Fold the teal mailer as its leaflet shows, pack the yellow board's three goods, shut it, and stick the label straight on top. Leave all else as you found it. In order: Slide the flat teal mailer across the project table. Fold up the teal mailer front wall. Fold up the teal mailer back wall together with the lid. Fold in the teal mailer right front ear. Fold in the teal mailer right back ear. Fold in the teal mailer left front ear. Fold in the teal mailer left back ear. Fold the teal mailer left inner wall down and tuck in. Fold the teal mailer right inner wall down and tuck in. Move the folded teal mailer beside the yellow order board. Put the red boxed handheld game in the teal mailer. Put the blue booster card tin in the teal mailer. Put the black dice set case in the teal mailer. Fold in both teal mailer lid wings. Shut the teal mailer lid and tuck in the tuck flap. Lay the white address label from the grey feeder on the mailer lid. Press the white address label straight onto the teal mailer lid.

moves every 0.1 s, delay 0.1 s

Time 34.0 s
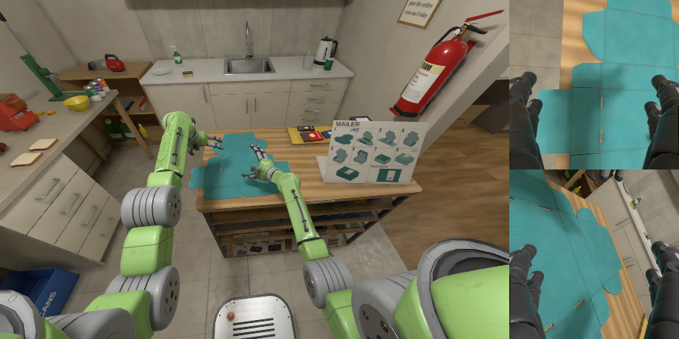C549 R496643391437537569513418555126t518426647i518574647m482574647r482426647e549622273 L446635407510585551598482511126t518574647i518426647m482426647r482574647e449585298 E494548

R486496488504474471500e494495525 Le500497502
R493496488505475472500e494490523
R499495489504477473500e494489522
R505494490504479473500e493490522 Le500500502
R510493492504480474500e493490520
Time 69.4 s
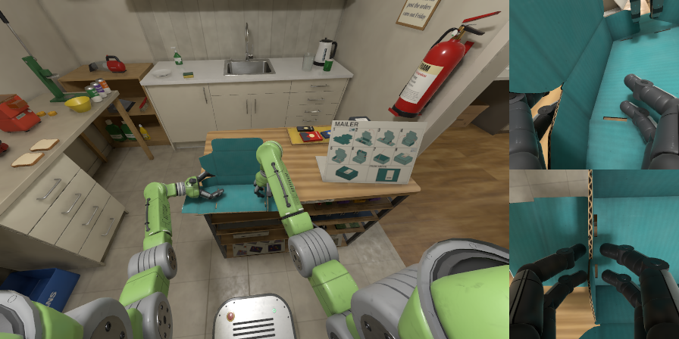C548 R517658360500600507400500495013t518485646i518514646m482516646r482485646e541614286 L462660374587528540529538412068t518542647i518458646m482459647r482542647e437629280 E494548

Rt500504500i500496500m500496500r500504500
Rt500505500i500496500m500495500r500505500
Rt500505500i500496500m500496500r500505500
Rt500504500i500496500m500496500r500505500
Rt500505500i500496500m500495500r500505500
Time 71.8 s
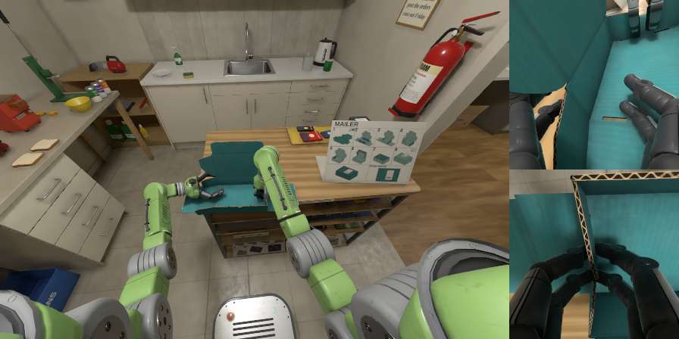C548 R515665361500600508400500495000t518494646i518507646m482506645r482492646e540618286 L461660374587527540528538412066t518542647i518460647m482459647r482541647e437629280 E494548

R496522499499500500500 Li500499500r500518499
R497520498504500500500
R497520497509499501500 Lr500519499
R497520498507499501500 Lr500520499
hold
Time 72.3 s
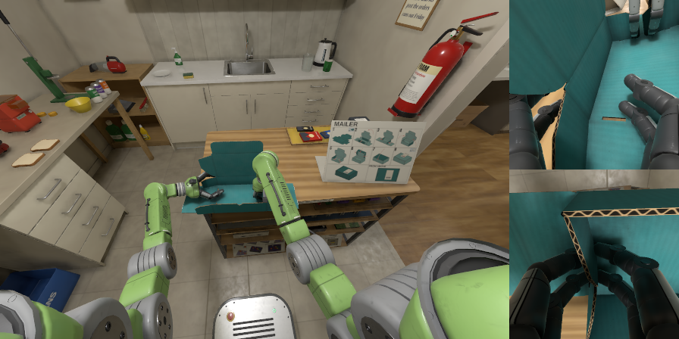C548 R514666362499598518400500495000t518493645i518506645m482506645r482492647e541622282 L461660374587528540528539412067t518542647i518459647m482459647r482540647e437629281 E494548

R498521499
Lr500521499
hold
hold
L497507502
L491497503r500522499
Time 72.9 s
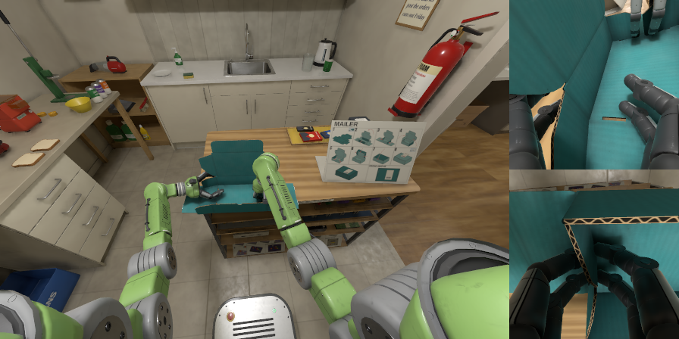C548 R514666362499598518400500495000t518493645i518506645m482506645r482492647e541622282 L461660374587528540528539412067t518542647i518459647m482459647r482541647e437629281 E494548

L475492503r500521498
L460492503
L450493503r500497500
L449494503501501501500t500497500i500503500m500503500r500498501
L459496502502504503500t500492500i500508500m500508500r500490501
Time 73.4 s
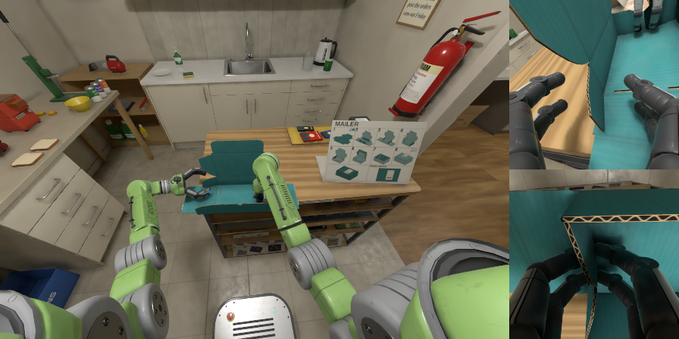C548 R515666361500598518400501494000t519492645i518506645m482506645r482492647e542622281 L442655373587528540527541413066t518541647i518459647m482459647r482557646e427622285 E494548

L473498501504507505500t500488500i500512500m500512500r500487500
R498521498500501501500 L487499500506511507500t500494500i500506500m500506500r500488500
L497499499507513509500t500495500i500505500m500505500r500488500
L501499498508514510500t500497500i500503500m500503500r500488500
L501499498508515510500i500503500m500503500r500488500
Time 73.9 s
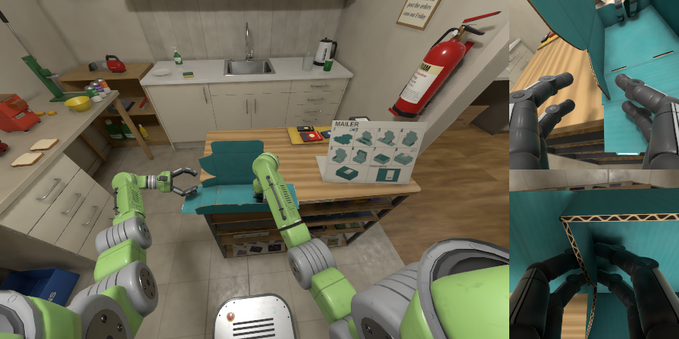C548 R515666361500598517400501495000t519492645i518506645m482506645r482492647e542621281 L435654371590535527504553416045t518530647i518469647m482469647r482540646e420613293 E494548

L501499498508515510500r500489500
L501499498508515510500t500493498i500510498m500510498r500493499
L501499498507514510500t500500499i500501500m500501500r500495500
L501499498507514509500t500502500
L502499498508515509500m500496501
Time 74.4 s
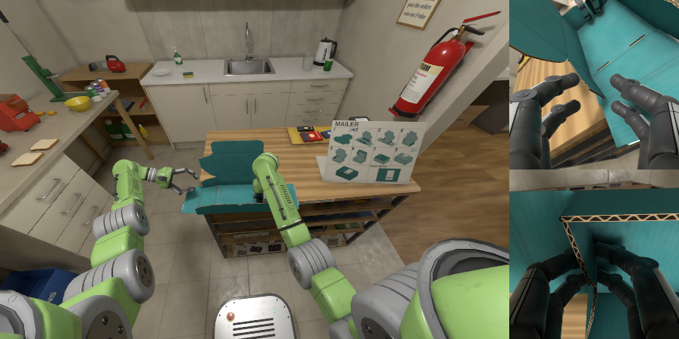C548 R515666361500598517400501495000t519492645i518506645m482506645r482492647e542621281 L435653369587548509473563427038t518527646i518474646m482474646r482529646e419607300 E494548

L502499498508515510500
L501499498508515510500i500499500
L502499497508515509500
L502498498508514509500
L502499498508514510500
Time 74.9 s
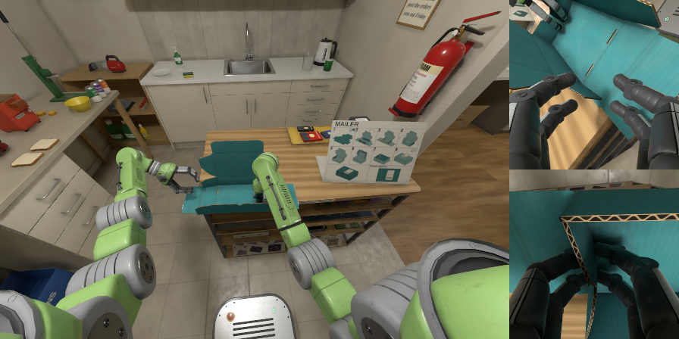C548 R515666361500598517400501495000t519492645i518506645m482506645r482492647e542621281 L436653366578562495445566449041t518529646i518472647m482472647r482528646e422604302 E494548

L502499498508515510500
L502499497507515509500e509493503
Re502511493 L502499497507514509500e510491500
L501498497508514509500
L502500497508515509500
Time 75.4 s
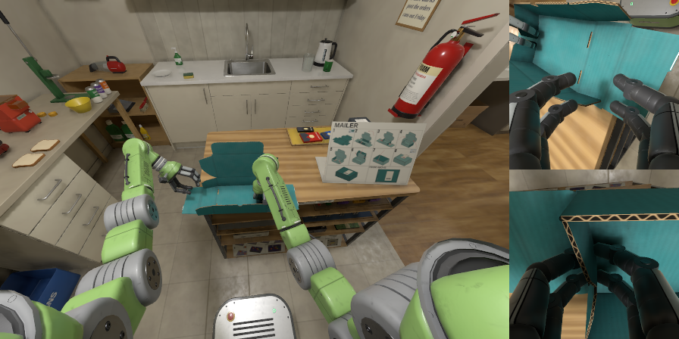C548 R515668361500598517400501495000t519492645i518506645m482507645r482492647e542623281 L436653364564576487424560476041t518529646i518472647m482472647r482528646e427603302 E494548

L502499497508515509500
L502499497508515509500
L502499497508515510500
L502499497507514510500
L502499497507514509500
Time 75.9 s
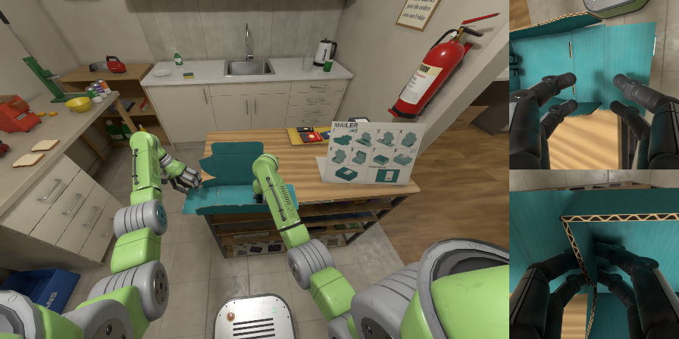C548 R515668361500598517400501495000t519492645i518506645m482507645r482492647e542623281 L437652361545588485412546506041t518529646i518472647m482472647r482528646e434605299 E494548

L502499497508515509500
L502500497508515509500
L502499496507515509500
L502499496507514509500
L501500493508514509500
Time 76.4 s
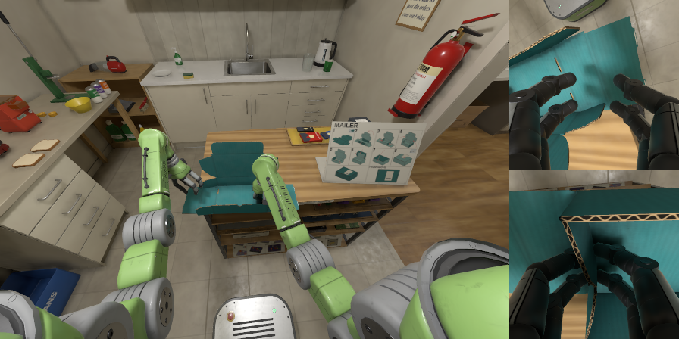C548 R515668361500598517400501495000t519492645i518506645m482507645r482492647e542623281 L437651359526596489411528536041t518529646i518472647m482472647r482528646e441607294 E494548

L500501489509514509500
L499502482510514509500
L498503477510513509500
L497504474508513508500
L497504474506513508500
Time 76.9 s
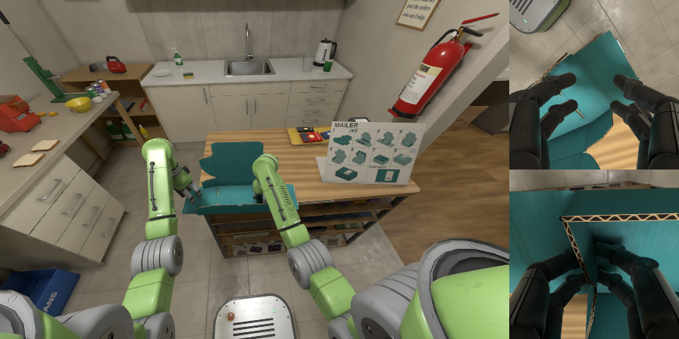C548 R515668361500598517400501495000t519492645i518506645m482507645r482492647e541623281 L436652349508600503420505560041t518529646i518472647m482472647r482528646e447619278 E494548

L497504474505513507500
L497504474505513507500
L497506476504513506500
L499509480504511506500
L505516490504507504500
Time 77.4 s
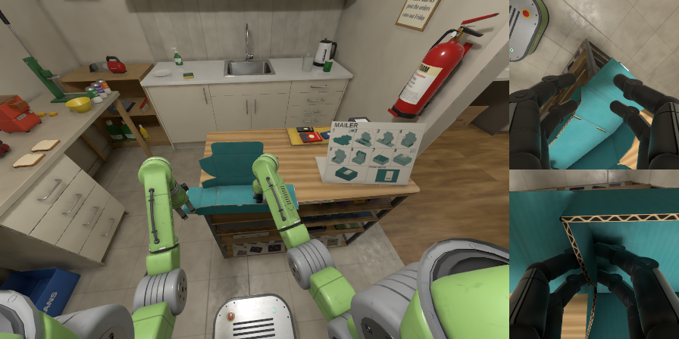C548 R515668361500598518400501495000t519492645i518506645m482507645r482492647e541623281 L435653335497599514437488576041t518529646i518472647m482472647r482528646e451629262 E494548

L509522499504504502500
L507517503
L502508503501500500500
hold
hold
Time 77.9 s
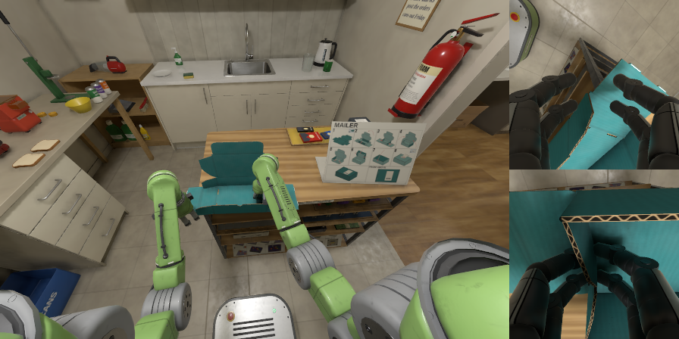C548 R515668361500598518400501495000t519492645i518506645m482507645r482492647e541624281 L437659334496598518440483578041t518529646i518472647m482472647r482528646e452636258 E494548

hold
hold
L499502503
L499503503
Le501478491
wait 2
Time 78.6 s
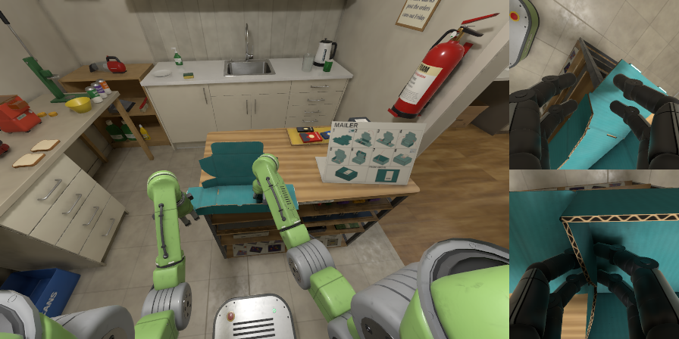C548 R515668361500598518400501495000t519492645i518506645m482507645r482492647e542623281 L437660335496598518440483578041t518529646i518472647m482472647r482528646e452636258 E494548

L500511506501500500500
L500520511503500500500e501509495
L500517518504500501500
L500508524505500501500
L502500528503498498500
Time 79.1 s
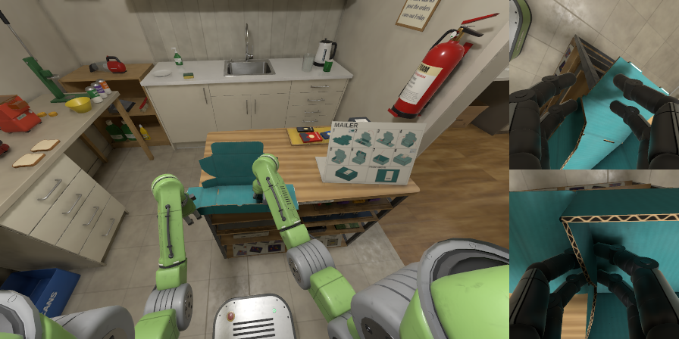C548 R515668361500598518400501495000t519492645i518506645m482507645r482492647e542624281 L438665341495597523440479577041t518529646i518472647m482472647r482528646e452639259 E494548

L505497528500496496500
L508497526498492493500
L510498522498488491500
L511500516497486490500
L511502511497485491500m500501499
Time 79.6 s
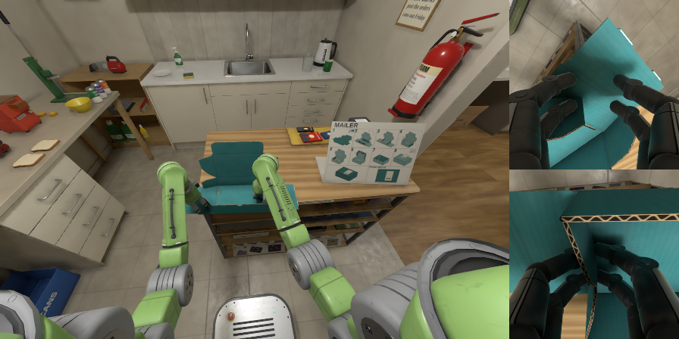C548 R515668361500598518400501495000t519492645i518506645m482507645r482492647e542623281 L442664352504598520426489566041t518529646i518472647m482471647r482528646e450634271 E494548

L512503508497484492500
L514503507496483493500
L517503506496482495500
L520503505496482496500
L521502505495482497500
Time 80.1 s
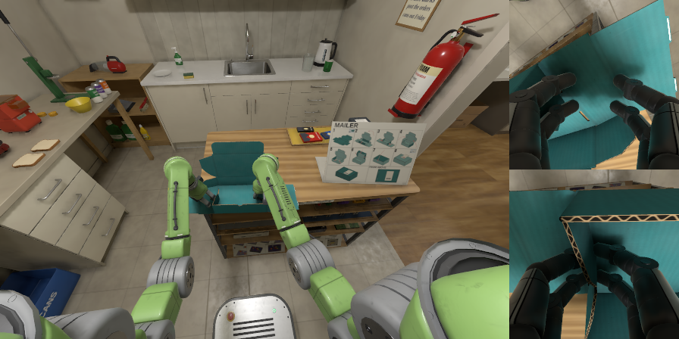C548 R515668361500598518400501495000t519492645i518506645m482507645r482492647e542623281 L450665355509598516409502540041t518529646i518472647m482473646r482528646e452631274 E494548

L519500505495483497500m500498501
L517500505495483498500i500498500
L516499504495482498500
L515500499496482498500i500498500
L514501494497483498500i500498500
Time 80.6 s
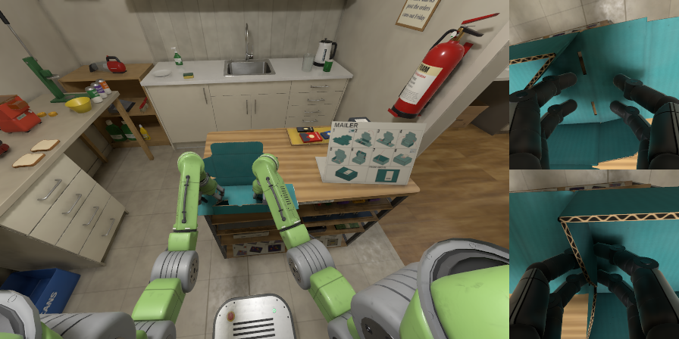C548 R515668361500598517400501495000t518492645i518506645m482507645r482492647e541623281 L459664355509599511401508509041t518529646i518472647m482471647r482528646e455627276 E494548

L515502489498488498500i500498500
L514502487498493499500
L509502491
L503502498499499500500
hold
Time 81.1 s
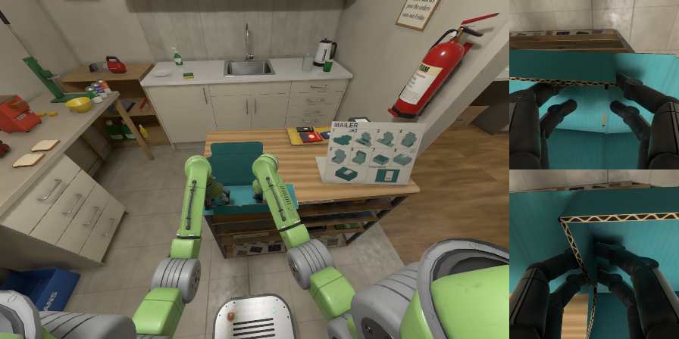C548 R514668361500598518400501495000t518492645i518506645m482507645r482492647e541624281 L465664350509599510401510496042t518529646i518471647m482471647r482528646e456627272 E494548

hold
hold
L493488511502499498500
L484476520505499496500e492494513
L473473522508499495500i500501500
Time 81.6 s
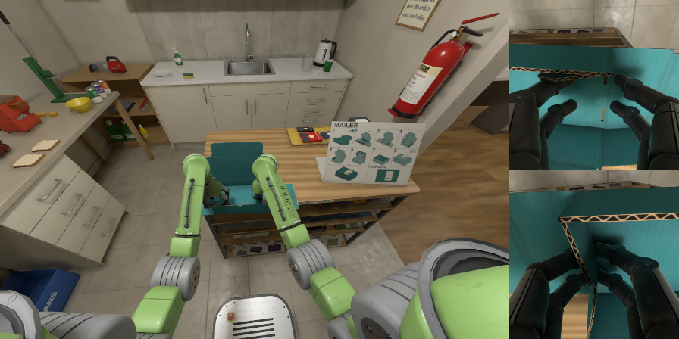C548 R514667361500598518400501495000t518492645i518506645m482507645r482492647e541623281 L462658354512598513401513495043t518529646i518470647m482471647r482528646e455625275 E494548

L464482518508498494500
L457492514508495494500
L453503512507493494500
L454510514507491493500
L457514519506490492500
